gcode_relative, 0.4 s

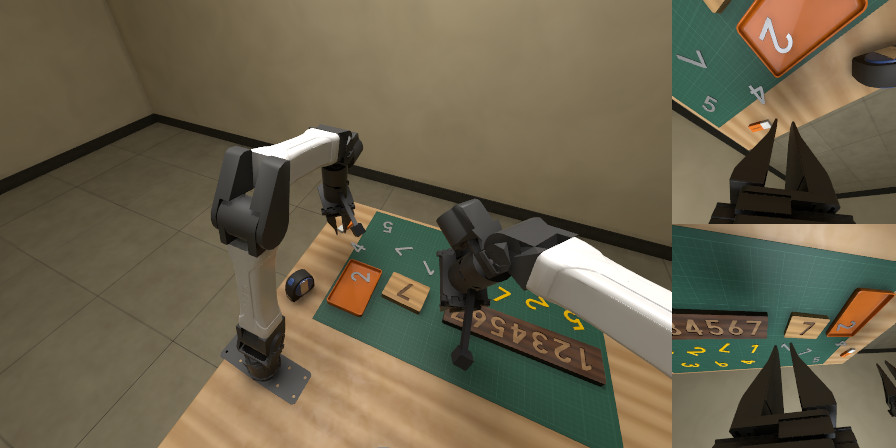R 287 5 136, 38 20 -90, -39 92 4, 16. L 390 299 119, 18 7 -98, -68 73 -7, 18. Camera -88 41 649, 63 36 -68, 49 -87 0

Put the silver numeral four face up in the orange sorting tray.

T1 G91 G1 X-21.9 Y-46.0 Z5.2 A-2.8 B4.7 C0.5 S15.8
T2 G91 G1 X30.5 Y-20.0 Z-21.7 A-0.8 B-2.0 C15.5 S17.8
